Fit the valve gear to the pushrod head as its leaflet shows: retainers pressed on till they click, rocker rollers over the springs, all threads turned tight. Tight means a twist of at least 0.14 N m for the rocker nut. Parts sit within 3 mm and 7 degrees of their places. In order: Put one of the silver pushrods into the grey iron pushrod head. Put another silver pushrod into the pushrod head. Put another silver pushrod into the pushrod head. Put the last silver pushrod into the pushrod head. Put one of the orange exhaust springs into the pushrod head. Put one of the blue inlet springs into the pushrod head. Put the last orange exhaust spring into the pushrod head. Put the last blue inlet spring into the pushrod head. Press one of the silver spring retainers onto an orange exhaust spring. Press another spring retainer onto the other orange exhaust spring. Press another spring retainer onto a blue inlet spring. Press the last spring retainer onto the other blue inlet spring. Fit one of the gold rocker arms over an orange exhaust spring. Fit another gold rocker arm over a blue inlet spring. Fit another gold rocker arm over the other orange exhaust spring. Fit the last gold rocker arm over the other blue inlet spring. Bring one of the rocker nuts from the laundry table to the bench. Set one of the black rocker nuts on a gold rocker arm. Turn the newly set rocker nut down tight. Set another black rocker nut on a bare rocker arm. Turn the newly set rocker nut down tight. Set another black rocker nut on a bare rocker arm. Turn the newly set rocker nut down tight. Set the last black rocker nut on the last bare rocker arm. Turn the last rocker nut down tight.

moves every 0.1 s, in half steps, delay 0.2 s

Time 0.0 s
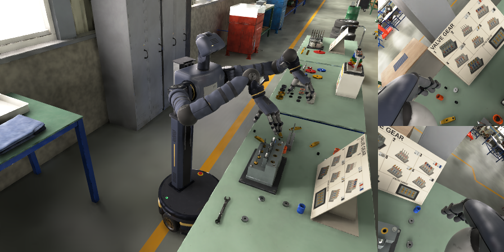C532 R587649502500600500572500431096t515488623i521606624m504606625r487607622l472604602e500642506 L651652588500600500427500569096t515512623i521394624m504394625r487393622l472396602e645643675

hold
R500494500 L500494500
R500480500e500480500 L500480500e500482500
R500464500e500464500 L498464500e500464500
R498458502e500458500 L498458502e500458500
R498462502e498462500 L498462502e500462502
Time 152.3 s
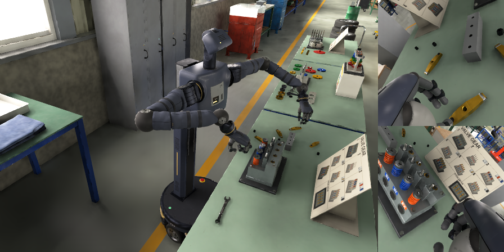C532 R559687500500600500600500505011t518528607i517566608m507543574r490540566l479539560e457641491 L693727645499600500483500599019t516469623i523436625m506434624r491459565l479461558e629648706

R441482437500444500500 Lr500500501
R446484445500450500500 Lt500501500
R457488457500460502500
R470492468500470502500
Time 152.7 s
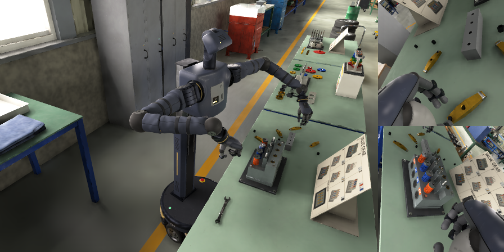C532 R546683486501600500589499546011t518528607i517566608m507543574r490540566l479539560e451644495 L693728645500600500482500598027t515474624i523432626m506432625r490460566l478461560e630648705

R484496484500482502500
R495498495
hold
hold
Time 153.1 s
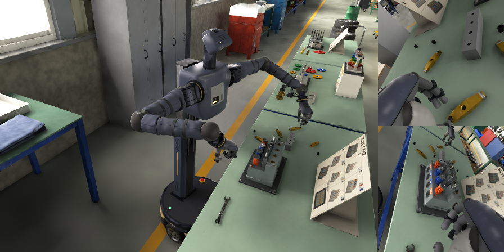C532 R540682480501600500579499562011t518528607i517566608m507543574r490540566l479539560e452644494 L693728645500600500482500598028t515475624i523432626m506432625r490459566l478461560e630648705

L500514500
L500528500
L500532500
L500528500
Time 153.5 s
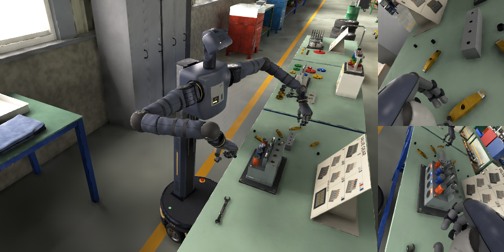C532 R540682480501600500579499562011t518528607i517566608m507543574r490540566l479539560e452644494 L693730645500600500482500598028t515475624i523432626m506432625r490459566l478461560e630648705

L500526500
L500522500
L500512500
L500504500
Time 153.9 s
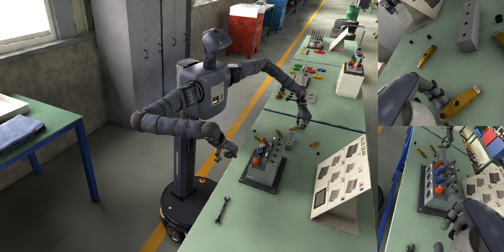C532 R540682480501600500579499562011t518528607i517566608m507543574r490540566l479539560e452644494 L693737645500600500482500598028t515475624i523432626m506432625r490459566l478461560e633650702

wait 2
Lt500496500i500505499m500503500
Lt500495500i500506499m500504500
Li500505500m500504500
Lt500496500i500504500m500504500
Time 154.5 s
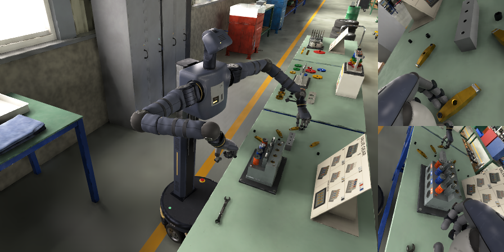C532 R540682480501600500579499562011t518528607i517566608m507543574r490540566l479539560e452644494 L693738645500600500482500598027t515474624i523432626m506432625r490459566l478461560e633650702

Lt500497500i500504500m500504500
Lt500496500i500503500m500504500
Lt500501500i500499500m500504500
Li500499500m500504500
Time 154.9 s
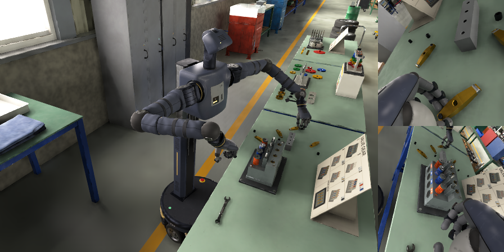C532 R540682480501600500579499562011t518528607i517566608m507543574r490540566l479539560e452644494 L693738645500600500482500598017t515469624i524438625m506437625r490459566l478461560e633650702

Lm500505501
Lt500496499i500502499m500500499
Lt501489497i499505498m500502498r500500498l501499498
Lt502482495i499508498m500505496r500500497
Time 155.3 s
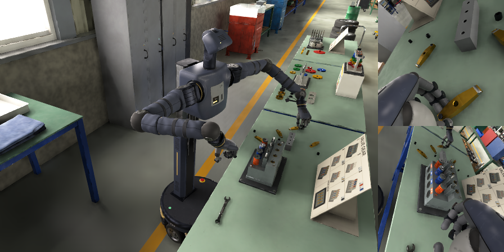C532 R540682480501600500579499562011t518528607i517566608m507543574r490540566l479539560e452644494 L693737645500600500482500598016t515471625i524437626m506442626r490459566l478461560e633650702

L500496500t502483495i499508498m499508497l501500497
L498478498m499508497r500500497l501500497
L495458493t501485495i499509497r500500497
L484442480498504502500l500500498
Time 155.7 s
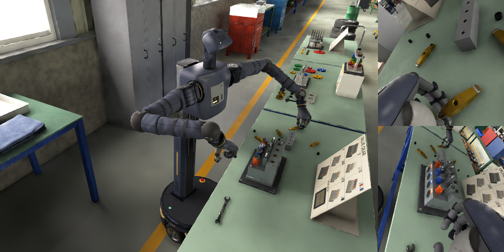C532 R540682480501600500579499562011t518528607i517566608m507543574r490540566l479539560e452644494 L693737645500600500482500598012t515467624i524438625m507441625r490459564l479460558e633650702

L471434460498510502500r500500497l500500498
L453442436500514500500
L440454416502518500500r500499497l500499498
L434462410500520500500
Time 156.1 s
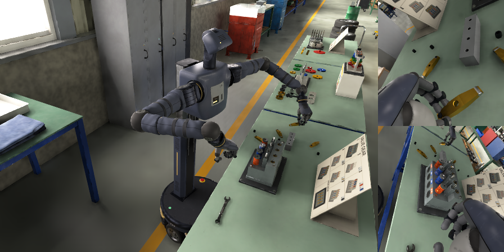C532 R540682480501600500579499562011t518528607i517566608m507543574r490540566l479539560e452644494 L690726640500600499486501599012t515467624i524439625m506441625r490460561l479461555e629648706

L434464410500520500500
L434464410500520502500r500499498l500499498
Re500502500 L434462410500520502500e528484465
L434464410500520500500e531482459
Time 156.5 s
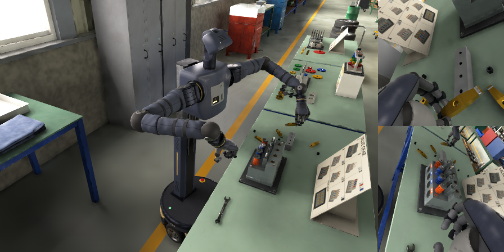C532 R540682480500600500579499562011t518528607i517566608m507543574r490540566l479539560e452644494 L676717621500600500500500600012t515467624i524439625m506441625r490459558l478460553e631647704

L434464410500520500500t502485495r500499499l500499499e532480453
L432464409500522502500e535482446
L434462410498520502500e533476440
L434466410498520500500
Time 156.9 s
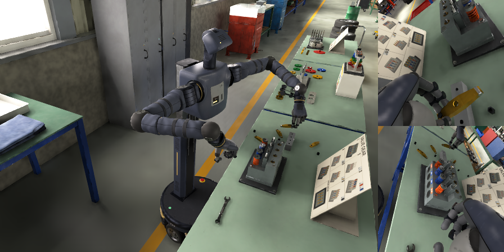C532 R540682480500600500579499562011t518528607i517566608m507543574r490540566l479539560e452644494 L661708601500600501516499599012t515467624i524439625m506441625r490458556l478459551e638643695

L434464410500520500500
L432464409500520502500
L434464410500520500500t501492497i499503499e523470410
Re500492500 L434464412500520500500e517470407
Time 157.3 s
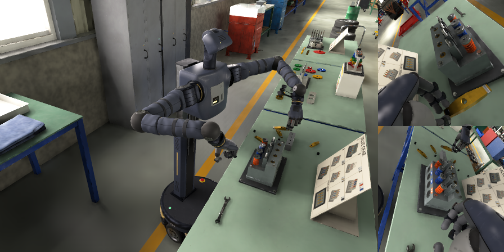C532 R540682480500600500579500562011t518528607i517566608m507543574r490540566l479539560e452644494 L646700580500600500531500595000t516459622i523444623m506446623r490457556l478458551e645638679

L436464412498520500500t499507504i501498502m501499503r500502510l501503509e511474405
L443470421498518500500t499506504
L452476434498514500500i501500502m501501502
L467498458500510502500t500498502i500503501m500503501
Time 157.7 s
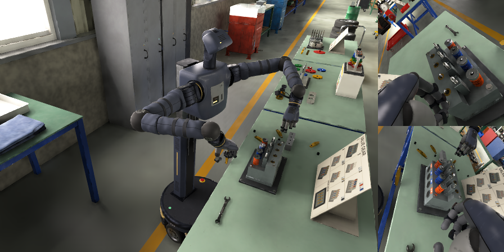C532 R540681480501600500579499562011t518528607i517566608m507543574r490540566l479539560e452643494 L632692560500600501546500589000t516456621i523445624m506447623r490458558l478459552e649632658

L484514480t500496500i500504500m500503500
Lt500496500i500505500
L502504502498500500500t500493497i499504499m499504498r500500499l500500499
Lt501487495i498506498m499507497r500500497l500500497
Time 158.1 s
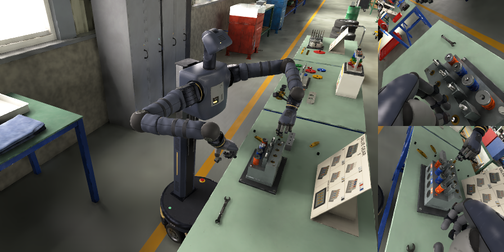C532 R540682480501600500579499562011t518528607i517566608m507543574r490540566l479539560e452643494 L624691550500600501553500585000t515460625i524446626m507449626r490459566l479461559e649631646

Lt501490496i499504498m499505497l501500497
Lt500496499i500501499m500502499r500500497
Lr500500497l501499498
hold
